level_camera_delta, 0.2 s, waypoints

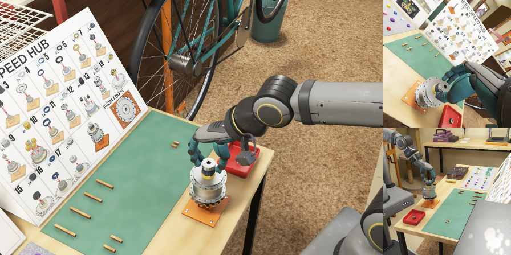R 37 587 535, 1 100 -1, -85 1 52, 29, tips 13 19 104, 20 60 105, 5 60 105. Camera 722, 0 68 74, 100 -1 0

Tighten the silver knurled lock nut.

R499500502500429501501t500500500i500500500m500499500
